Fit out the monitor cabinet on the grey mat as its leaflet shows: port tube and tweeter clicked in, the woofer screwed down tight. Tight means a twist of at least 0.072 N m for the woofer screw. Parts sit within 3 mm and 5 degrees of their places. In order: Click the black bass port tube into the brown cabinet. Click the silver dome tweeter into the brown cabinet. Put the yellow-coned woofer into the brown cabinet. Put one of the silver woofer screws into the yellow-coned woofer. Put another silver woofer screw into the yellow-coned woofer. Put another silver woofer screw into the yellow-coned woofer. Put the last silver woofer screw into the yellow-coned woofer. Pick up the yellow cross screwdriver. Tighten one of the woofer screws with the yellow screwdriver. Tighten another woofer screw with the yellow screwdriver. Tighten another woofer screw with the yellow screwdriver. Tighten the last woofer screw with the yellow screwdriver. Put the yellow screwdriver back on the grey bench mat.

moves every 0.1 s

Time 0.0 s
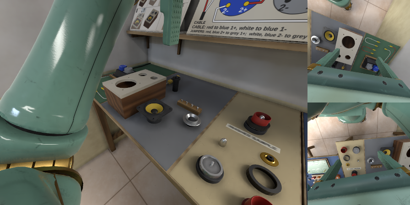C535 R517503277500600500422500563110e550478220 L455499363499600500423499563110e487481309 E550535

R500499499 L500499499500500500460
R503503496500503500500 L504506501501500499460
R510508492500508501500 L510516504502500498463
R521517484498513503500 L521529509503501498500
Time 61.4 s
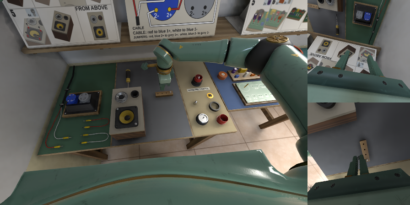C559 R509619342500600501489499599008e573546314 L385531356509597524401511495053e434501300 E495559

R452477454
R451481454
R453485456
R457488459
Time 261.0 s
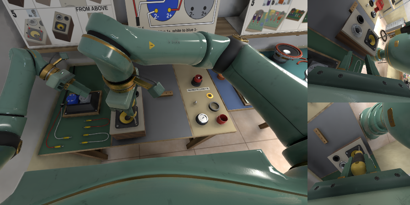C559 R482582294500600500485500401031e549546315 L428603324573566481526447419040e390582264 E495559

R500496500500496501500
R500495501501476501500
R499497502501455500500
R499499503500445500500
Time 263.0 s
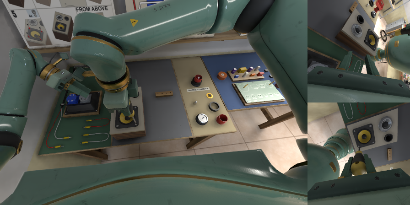C559 R479582294501600500493500600031e547519314 L428603324573566481526447419040e391582264 E495559

hold
R500501500500507500500
R500502501500514500500
R500501501500517501500
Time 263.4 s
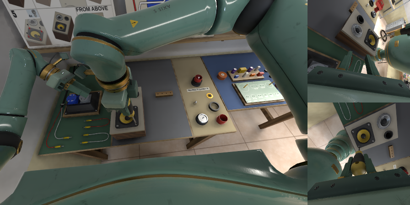C559 R479582294501600499506501600031e547519315 L428603324573566481526447419040e391582264 E495559

R501501501501517501500
R500501501501517500500
R500501501500518500500
R500501501500518500500e502509502
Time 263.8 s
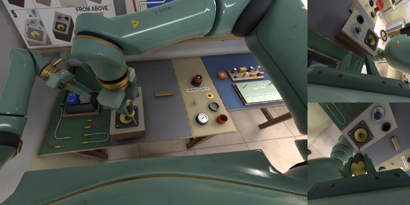C559 R479582295501600500531500595031e548521315 L428603324573566481526447419040e391582264 E495559

R501501501500517501500
R501501501500513501500
R500501500500509500500
R500501500501506500500
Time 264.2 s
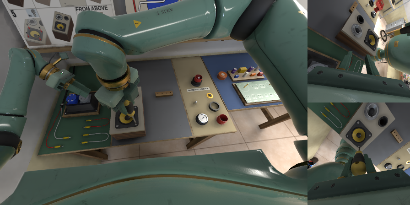C559 R479582295500600499546500589031e548523315 L428602324573566481526447419040e390582264 E495559

R500501500501506500500
R500499500500499500500
hold
hold
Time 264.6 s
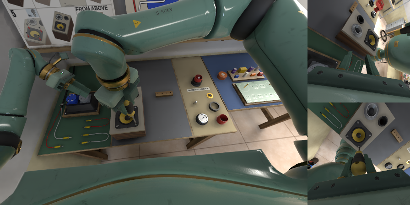C559 R479582295501600499546500589031e548523315 L428602324573566481526447419040e390582264 E495559

hold
hold
R500496500 L504500502496497501500
R500491500500499502500 L508500505491492502500
R501484500499498507500 L512500507481482505500
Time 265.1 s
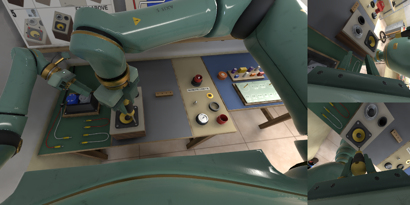C559 R479581295500600500546500589031e549522315 L429602324573566480529444422040e391581265 E495559

R503480502499497514500 L515498507471473508500
R511481506498495522500 L519497507465467509500
R521484511498493528500 L521495508463465510500
R530490516498493531500 L523494508461464510500
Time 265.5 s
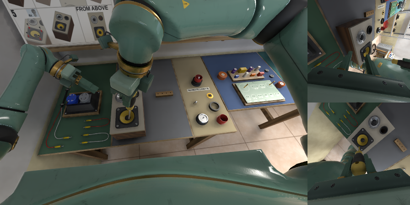C559 R483572297470595496537515592031e570528316 L437602328573566480562425479040e389577268 E495559

R535495518499494531500 L525492506461464510500
R537500519500494531500 L525491505461464510500
R537502519501494532500 L524489504461464510500
R536502518501494532500 L525488502462464510500
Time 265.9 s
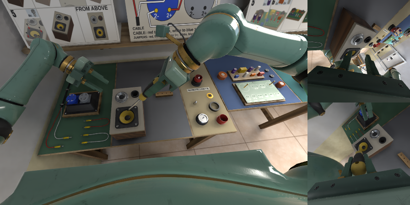C559 R496571304436576492521527594031e605548301 L446599330573566480566440545040e388572272 E495559

R534502517501495530500 L526487501461464510500
R526501514502497526500 L526486501461465509500
R518500510502499521500 L525486500461465509500
R509499506501499515500 L525485498461465509500
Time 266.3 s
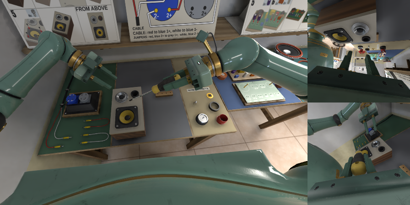C559 R509572311410542489502529596031e621558281 L458593331573565480528497596040e387565277 E495559

R503499502501499509500 L525484497461464510500
R500499500500500504500 L525484497460464510500
R500499500 L524483496461465510500
R500500500500500501500 L524483494461465510500
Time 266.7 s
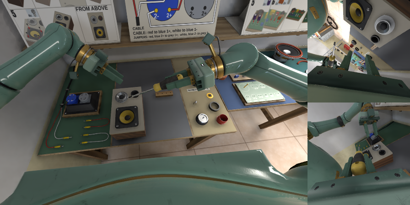C559 R510571312407535489500529596031e622560278 L469586330573565481476552582040e388558281 E495559

L524483493461464510500
L523483492460464510500
L522482491460465510500
L522482490461465510500
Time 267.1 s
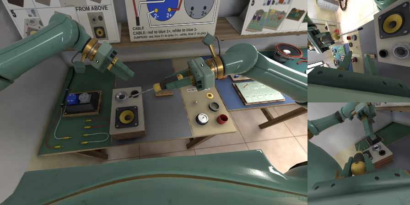C559 R510572312407534489499528596031e622560278 L478580328573566481440575528040e389549286 E495559

L521483489461465510500
L520483488461464510500
L519483488461464510500
L517484487461464510500
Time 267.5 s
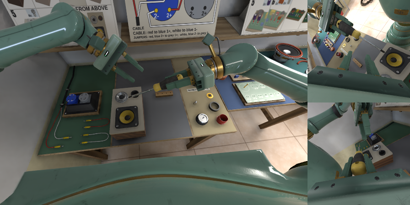C559 R510572312407534489499528596031e622560278 L488572322573566481436555445040e390538289 E495559

L516485486461464510500
L514487486461465510500
L512488487462466510500
L509491489467470509500
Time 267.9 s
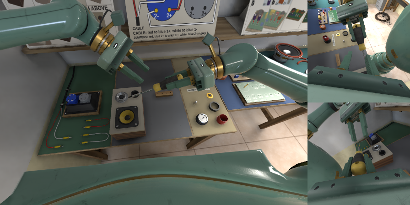C559 R510572312407534489499528596031e622560278 L494567317573566481472502404040e392526290 E495559

L506493491473475507500
L504496493481483505500
L502497495489490503500
hold
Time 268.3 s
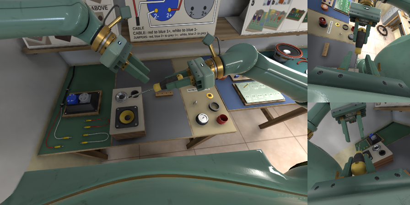C559 R510572312407534489499528596031e622560278 L496565314572566480500472404040e393520290 E495559

L500499499499499500500
hold
hold
L504504499
L509508498
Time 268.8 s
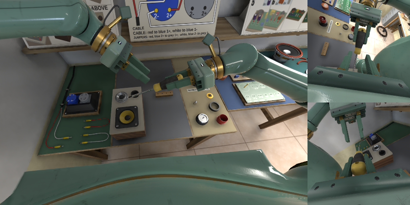C559 R510572312407534489499528596031e622560278 L496565314573566480501471404040e393520290 E495559

L512512498
L514513497
L515514496
L514514496
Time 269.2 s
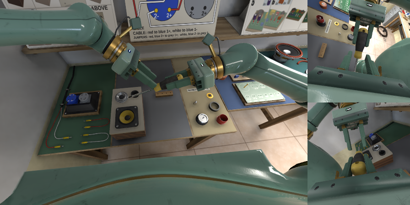C559 R510572312407534489499528596031e622560278 L501570313573566480501471404040e397522293 E495559

L511510497
L507506497
R500499499
hold
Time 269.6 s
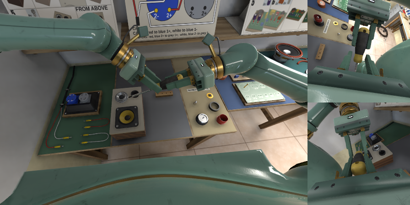C559 R510572312407534489499528596031e622560278 L505574312573566480501471404040e400523295 E495559

hold
L500500500500500500460
hold
hold
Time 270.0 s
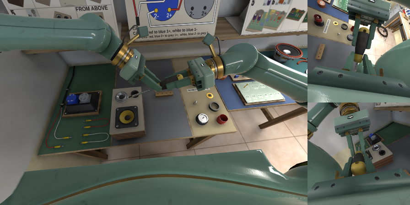C559 R510572312407534489500528596031e622560278 L505574312573566480501471404025e400524295 E495559

hold
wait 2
R500499499500500500517
hold
hold
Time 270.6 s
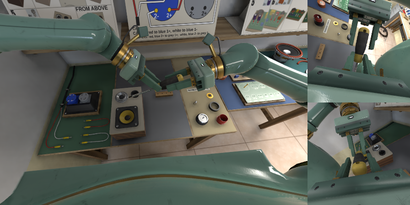C559 R510571312407534489500528596048e622560278 L505574312573566480501471404025e400524295 E495559

hold
R506497500
R516493501
R526488503
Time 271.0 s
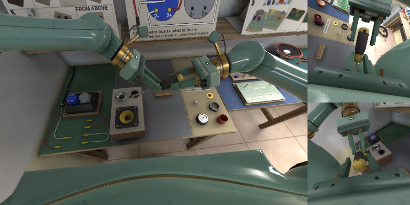C559 R515570312407534490500528596048e624558276 L505574312573566480501471404025e400524295 E495559

R534485504
R533485504 L500499500504502500500
R526488503 L499499501510507501500
R523489503 L496499505520514502500e505490501
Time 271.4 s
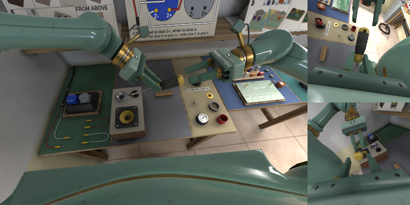C559 R526565314407534490500528596048e629552270 L505574312571568482497477403025e400523295 E495559

R527487505 L494499511529522504500e504490501
R528487504 L493500516535528505500
R523491501 L492502521536531506500
R513495499 L492505524535532506500
